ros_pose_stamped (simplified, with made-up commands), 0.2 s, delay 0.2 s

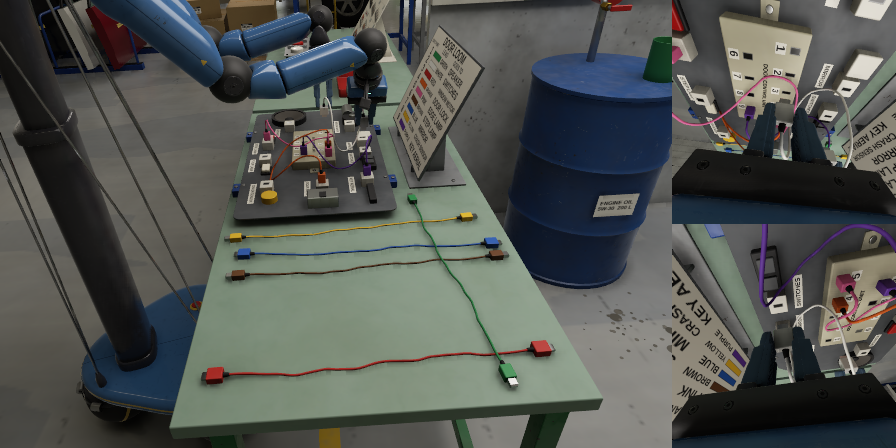R 648 -130 152, 7 39 -92, -97 23 2, 23. L 582 20 153, -11 -36 -92, 96 -28 0, 23. Base. Camera 231 -1252 634, 23 79 -56, 95 -30 -4
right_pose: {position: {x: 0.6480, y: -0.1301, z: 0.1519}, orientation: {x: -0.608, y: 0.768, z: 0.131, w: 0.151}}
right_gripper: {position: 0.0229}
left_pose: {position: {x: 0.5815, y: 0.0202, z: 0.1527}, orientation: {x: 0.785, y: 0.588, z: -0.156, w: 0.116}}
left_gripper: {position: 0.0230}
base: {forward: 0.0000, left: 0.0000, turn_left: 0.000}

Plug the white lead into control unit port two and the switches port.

right_pose: {position: {x: 0.6523, y: -0.1280, z: 0.1188}, orientation: {x: -0.579, y: 0.758, z: 0.184, w: 0.238}}
right_gripper: {position: 0.0000}
left_pose: {position: {x: 0.5868, y: 0.0302, z: 0.1198}, orientation: {x: 0.757, y: 0.580, z: -0.240, w: 0.182}}
left_gripper: {position: 0.0000}
base: {forward: 0.0000, left: 0.0001, turn_left: 0.000}
